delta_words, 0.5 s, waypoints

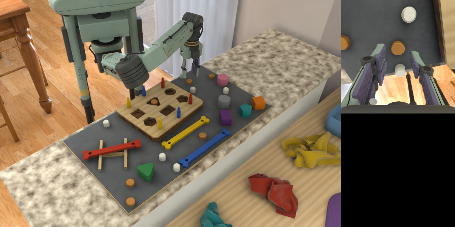R 85 883 1232, 0 100 0, -89 0 -46, 40. Base. Camera 954, 0 68 74, 100 0 0

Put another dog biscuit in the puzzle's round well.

R right 1 down 32 near 1 B500500500
